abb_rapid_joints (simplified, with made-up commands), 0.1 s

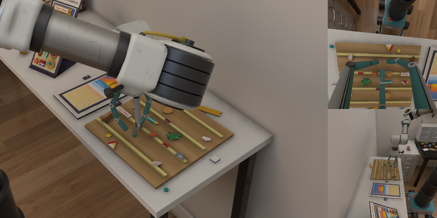R joints 66 41 -108 118 59 -69 16, 410 -104 57, -4 4 -100, 36 93 2, 26, tips 0 -18 199, 18 11 200, -17 10 200. Torso joints 531. Base. Camera -70 -912 925, 45 62 -65, 81 -59 0
MoveAbsJ [66.2,41.1,-108.0,117.8,59.0,-68.7,15.9], v10, fine, tool0;
g_MoveTo 26.3;
Set_thumb [0.0,-18.5,199.4];
Set_index [17.9,10.6,199.9];
Set_middle [-16.8,9.6,199.7];
Set_torso [531.2];
Set_base [0.0,0.0,0.0];

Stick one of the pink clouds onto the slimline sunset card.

MoveAbsJ [65.5,41.5,-105.8,115.3,60.4,-69.6,23.2], v100, fine, tool0;
g_MoveTo 20.0;
Set_thumb [0.0,-14.9,198.9];
Set_index [13.8,7.8,198.9];
Set_middle [-12.6,7.3,198.7];
Set_base [0.0,-0.1,0.0];
